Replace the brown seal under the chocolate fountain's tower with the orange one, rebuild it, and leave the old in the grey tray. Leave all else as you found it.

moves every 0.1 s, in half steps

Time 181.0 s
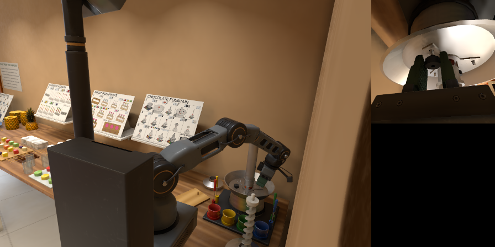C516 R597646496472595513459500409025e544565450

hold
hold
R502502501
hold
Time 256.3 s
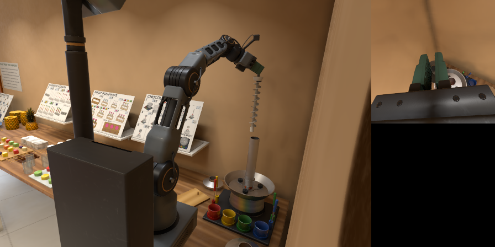C516 R584511508587549505507499400011e498519440

R502500501
hold
R499500496
R501502479
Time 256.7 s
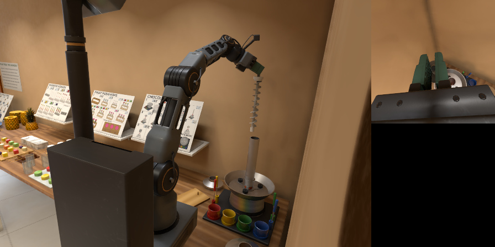C516 R584511507587549505507499400011e498519439

R503504461
R502508450
R502516452
R502526469
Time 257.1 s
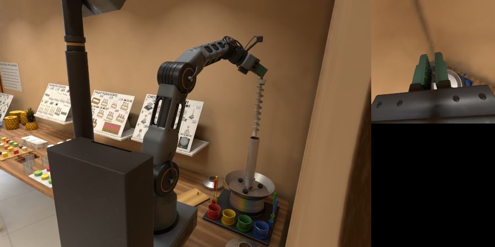C516 R585514498587549506507499400011e494515431

R500536487
R500544500
R499550502
R500566500
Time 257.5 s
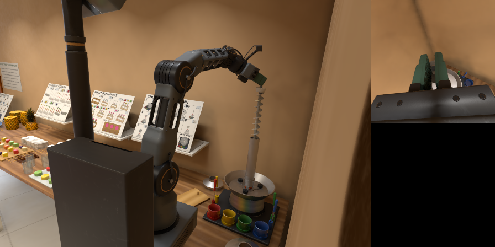C516 R585524497587549505507499400011e492514428

R501582498
R501592498
R501596498
R501600498
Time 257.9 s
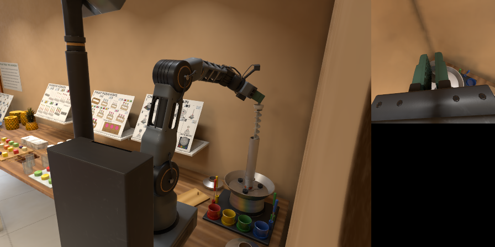C516 R585544497587548506507499400011e491514426

R501602498
R499600497
R499596497
R501582498
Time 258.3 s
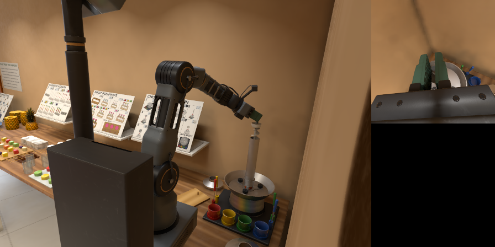C516 R585562496587548506507499400011e493514429

R500564500
R500550500
R500540500
R500524500
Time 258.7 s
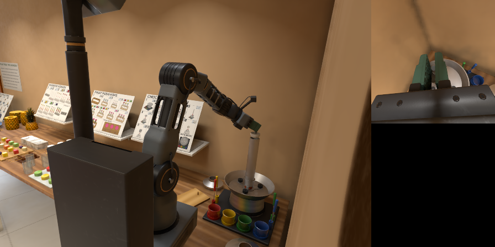C516 R585575496587549506507499400011e495516432

hold
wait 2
R500500500
R499502497
R499506497
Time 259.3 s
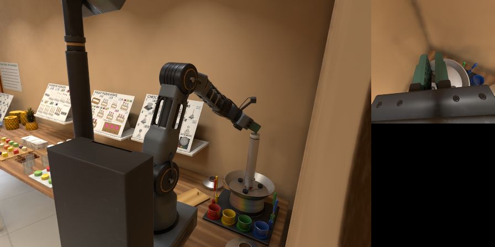C516 R585575496587549506507499400011e495516432

R501508498
R500510500
R500510500
R500508500
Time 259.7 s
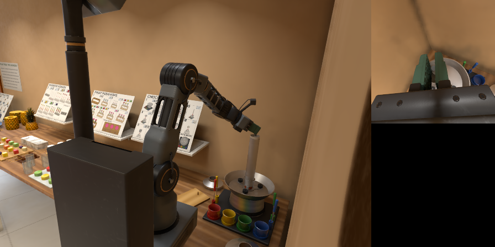C516 R585577496587549506507500400011e496516433

R500508500
R500510500
R500510500
R500508500
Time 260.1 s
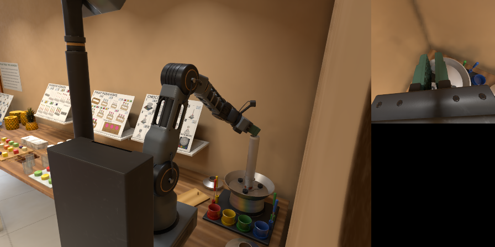C516 R585579496587549506507499400011e496516433

R500508500
R500510500
R500510500497500501500
R502500501
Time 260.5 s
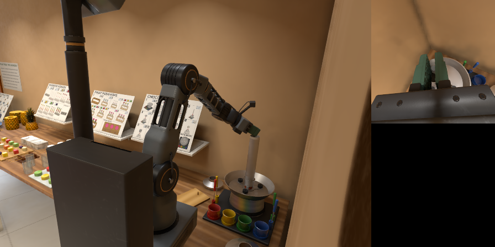C516 R585580496587548506507499400011e497516434

hold
R501500498
hold
R500500500498500499500
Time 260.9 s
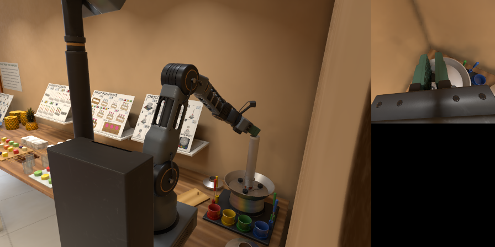C516 R585580496587549506507499400011e496516433

R500500500
R501500498500500500522
hold
hold
hold
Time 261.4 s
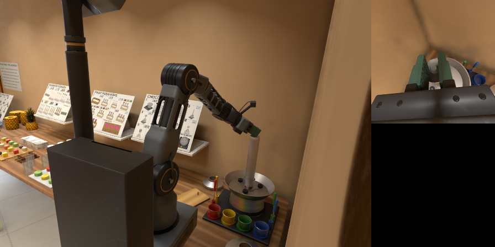C516 R585580496587549506507499400023e496516433

hold
hold
hold
hold
R500482500
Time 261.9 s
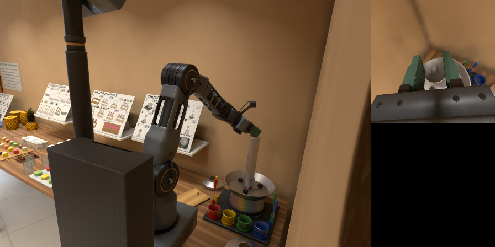C516 R585579496587549506507499400033e496516433

R497468501498500499540
R490472505497498497500
R478492514495498496500
R461514527494494494500
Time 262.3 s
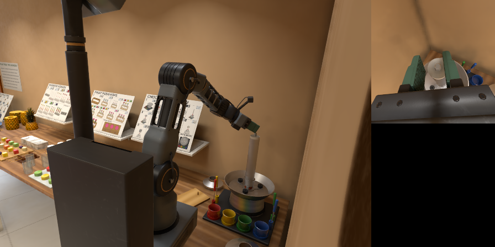C516 R582575498588547505508496400036e495516432

R442530539493490491500
R424538550493488489500
R412540558494486487500
R403542561494484485500
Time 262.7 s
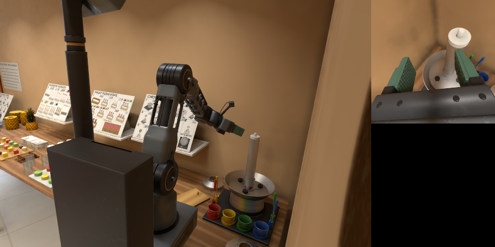C516 R565583509591540512517490402072e492517437

R399540560495482483500
R396536557497480484500
R392532554498478487500
R389530546499476489500
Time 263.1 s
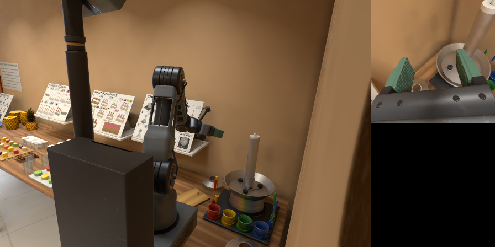C516 R542591521592530525530486406073e487519445

R384528540499476491500
R383524533499472496500
R380524528497470501500
R381530525496468505500
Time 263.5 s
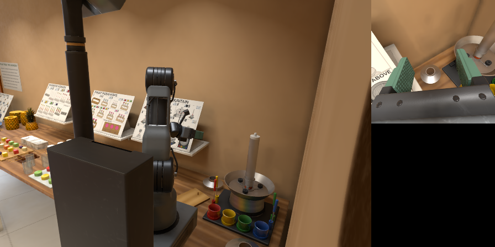C516 R517596527586528544549484414073e479520448

R383540521495468507500
R385550520495468509500
R390560519494470511500
R394570520495472509500
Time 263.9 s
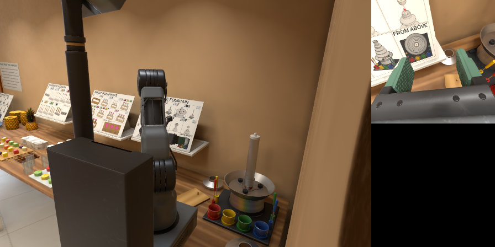C516 R492607531572534560568484428073e471522451

R397574522495474507500
R399576518497474508500
R401576517499474508500
R402578515502476507500
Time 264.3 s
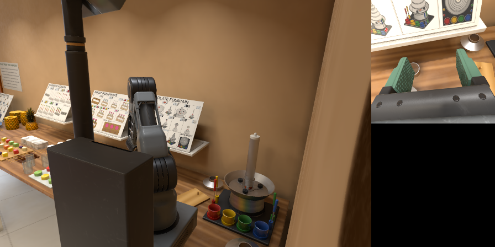C516 R473621535560537571579487440073e460530459

R401580512502476507500
R401580512504476506500
R403580511506474506500
R406582510506474508500
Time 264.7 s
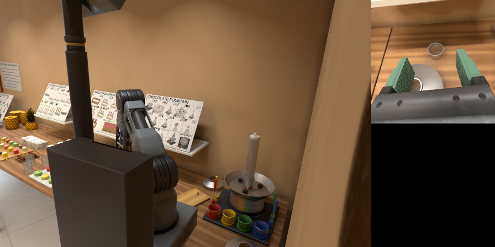C516 R450640537543537583590492457073e448543466

R409584511506474508500
R424580512507476509500
R444572515508480507500
R473560518505486504500
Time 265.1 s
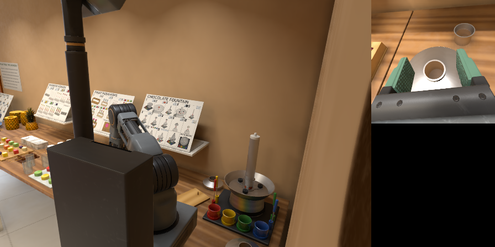C516 R435657540527534590596499471073e439558471

R493546519501494503500
R504524514
hold
R502500501
hold
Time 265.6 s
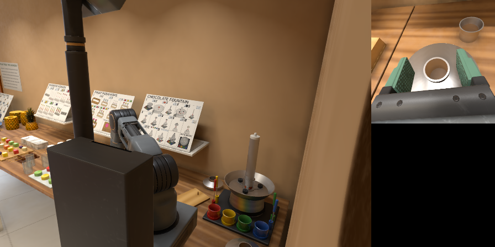C516 R435661542526534590596500472073e438565473

hold
hold
R502512507
R504524514
R505530517
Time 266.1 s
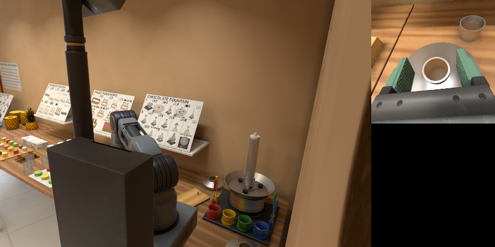C516 R435664543526534590596500472073e438567474

R504526514
R502516507
hold
hold
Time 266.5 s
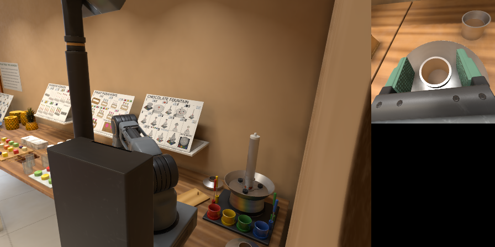C516 R436667545526534590596500472073e439571476

R500500500500500500471
R500500500
hold
hold
hold
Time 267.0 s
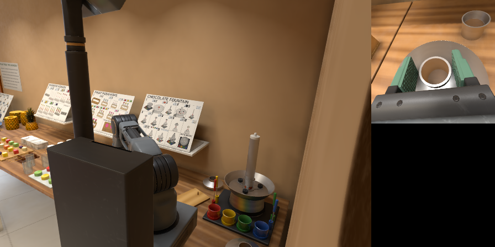C516 R436667545526534590596500472055e439571476

hold
hold
hold
hold
R500502500500500500490
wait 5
R500480500
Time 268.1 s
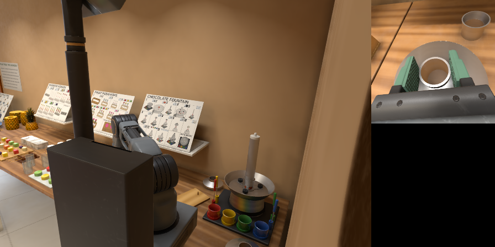C516 R436667545526534590596500472051e439571476

R505454498
R518430491500508500500
R537420479500518500500
R558414467500524500500
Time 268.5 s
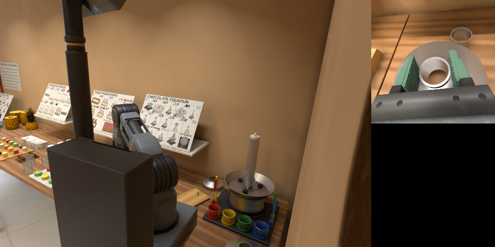C516 R441652542533535588594500465051e441559472

R576410457500530500500
R587412452502532501500
R590416449503532499500
R591420445501530498500
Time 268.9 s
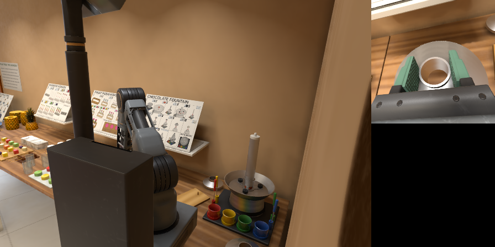C516 R459634532551534579584500446051e449541465

R592422443501530498500
R592422443501530498500
R591422445500530500500
R592422443500530500500
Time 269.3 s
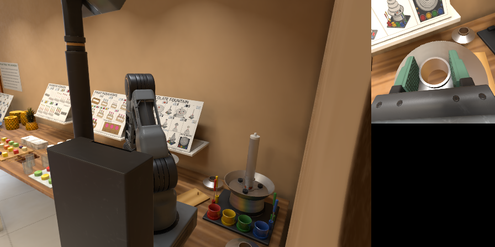C516 R478618520566534566571500429051e460527454

R592422443501530498500
R591422445501528498500
R594420448500528500500
R597420453500528500500
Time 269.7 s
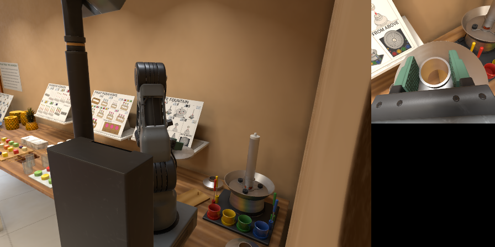C516 R498601508578534552555500417051e472516438

R598422462501528498500
R604428475501528498500
R613434486500526500500
R617438492499524502500
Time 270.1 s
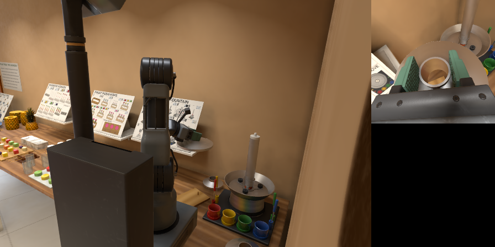C516 R520587504587535536539499408051e479513425

R618438496500522500500
R615438498500520500500
R613438497500518500500
R614436495503518499500
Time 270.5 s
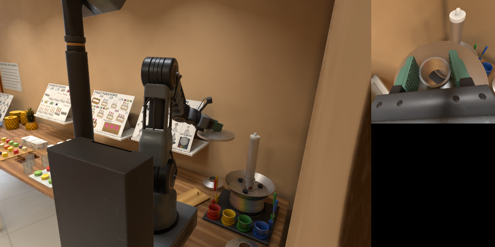C516 R545574503591536523525499403051e482512422

R613436492503516499500
R612438488501514496500
R614444482499514496500
R613458478499514497500
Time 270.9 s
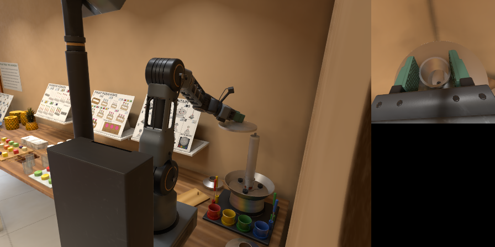C516 R569563500593534513514500401051e486513424

R608476476501514498500
R588490480501510498500
R563502484500508500500
R532518492
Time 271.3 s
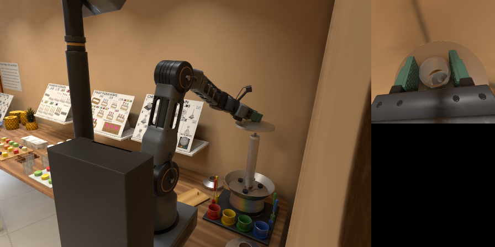C516 R585562496594534507507500400051e492514428

R513532498
R503524499
hold
hold
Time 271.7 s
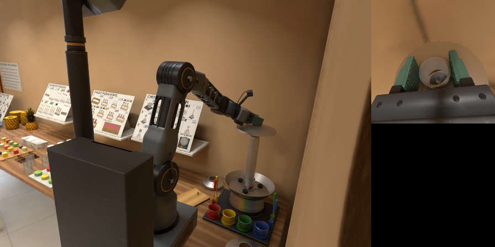C516 R586566496594534507507500400051e493515430

hold
R501506503
R502514501
R502518501
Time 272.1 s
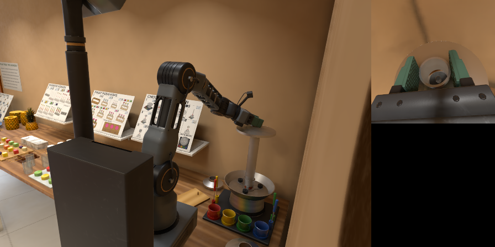C516 R586568496594534507507500400051e494515431

R502514501
R500508500
hold
R500500500
hold
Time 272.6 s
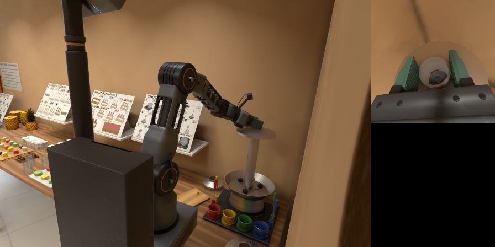C516 R586569496594534507507500400051e494515432

R500500500
R501504498
R501508498
R501510498
R500510500
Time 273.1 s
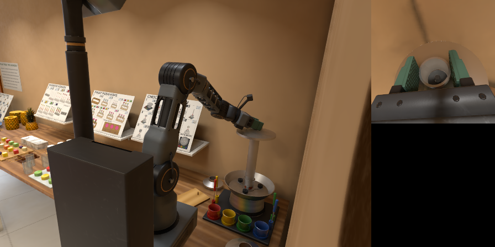C516 R586571496594534507507500400051e495516432

R498510499
R498508499
R500508500
R500508500
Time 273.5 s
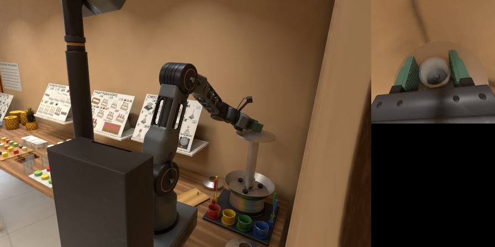C516 R586573496594534507507500400051e495516433

R500506500
hold
hold
R500522500
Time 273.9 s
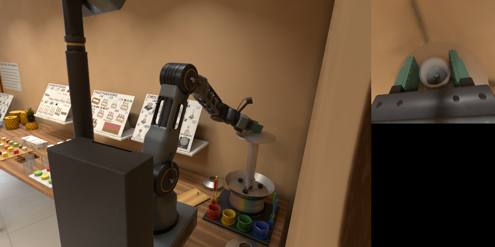C516 R586574496594534507507500400051e496516433

R500546500
R500570500
R500582500
R500590500
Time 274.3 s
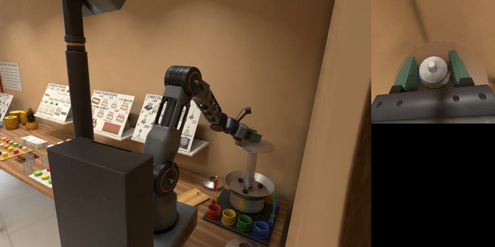C516 R586587496594534507507500400051e500519439

R500590500
R498592499
R498590499
R500590500
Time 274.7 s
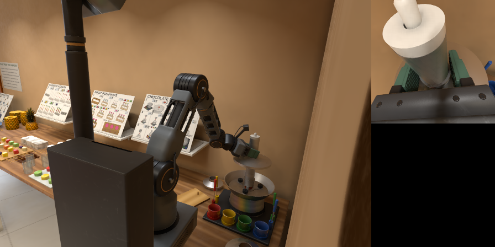C516 R586607496594534507507500400051e507526448

R500588500
R500572500
R498552499
R498528499
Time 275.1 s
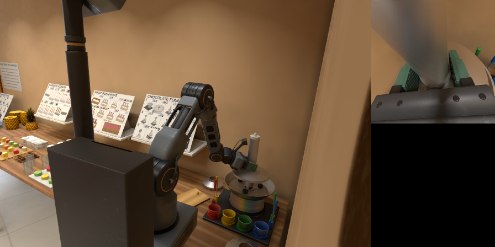C516 R586622496594534507507500400051e513534456

hold
hold
hold
R500502500
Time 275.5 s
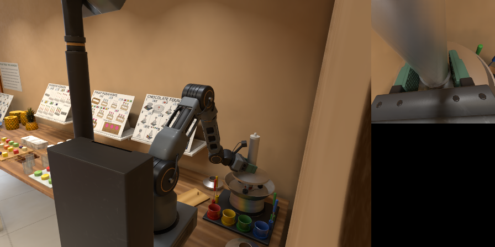C516 R586624496594534507507500400051e513535457

R500504500
R500508500
R500508500
R500508500
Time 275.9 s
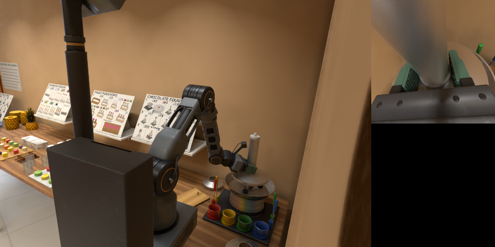C516 R586625496594534507507500400051e513536457

R500500500
hold
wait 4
R500500500500500500521
hold
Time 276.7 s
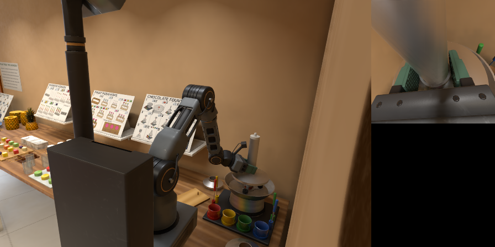C516 R586625496594534507507500400051e513536457

hold
hold
hold
hold
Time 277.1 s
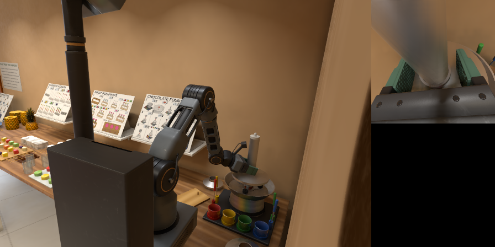C516 R586625496594534507507500400072e513536457

hold
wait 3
R482494498
R461486495500502500500
R448482491499504497500
